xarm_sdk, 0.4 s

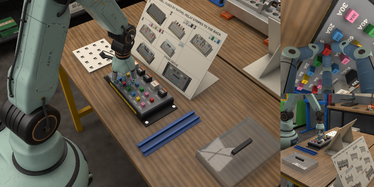R 368 45 64, -1 2 -100, 98 -19 -1, 16, tips 0 -15 146, 14 8 146, -14 8 146. Base. Camera -138 -516 861, 48 45 -76, 68 -73 0
arm.set_servo_cartesian([368.1, 44.8, 63.6, -179.5, -0.8, 79.0])
arm.set_gripper_position(94)
arm.move_thumb(0.0, -15.3, 146.1)
arm.move_index(14.2, 8.0, 145.9)
arm.move_middle(-14.0, 7.7, 146.2)
base.move(0.0, 0.0, 0.0)

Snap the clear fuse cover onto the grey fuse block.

arm.set_servo_cartesian([368.6, 37.0, 88.3, -179.5, -0.9, 75.5])
arm.set_gripper_position(204)
arm.move_thumb(0.0, -25.2, 146.1)
arm.move_index(22.1, 12.6, 145.9)
arm.move_middle(-21.8, 12.3, 146.2)
